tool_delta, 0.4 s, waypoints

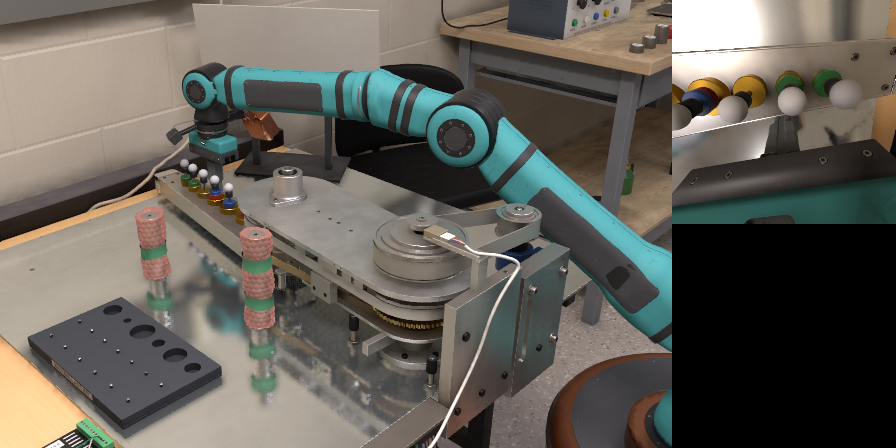R -260 681 1548, 0 100 -1, -72 1 70, 0. Base. Camera 730, 0 45 90, 100 0 0

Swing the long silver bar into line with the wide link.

R497500500500500500500 B500500500
